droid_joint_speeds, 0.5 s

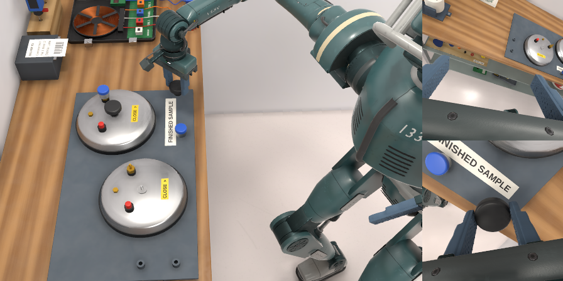R joints 53 87 -55 103 -92 89 -12, 374 -481 95, -1 0 -100, 45 -89 0, 44. L joints 17 105 36 126 -60 74 35, 345 261 435, 66 -34 -67, -32 -93 17, 110. Torso joints 328. Base. Camera 710 434 1123, -26 -55 -80, -90 43 0

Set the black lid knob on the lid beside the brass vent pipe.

[0.33, -0.59, -0.10, -0.14, -0.20, 0.30, -1.53, 0.70, 0.00, 0.00, 0.00, 0.00, 0.00, 0.00, 0.00, 0.00, 0.000, 0.000, 0.000, 0.000]
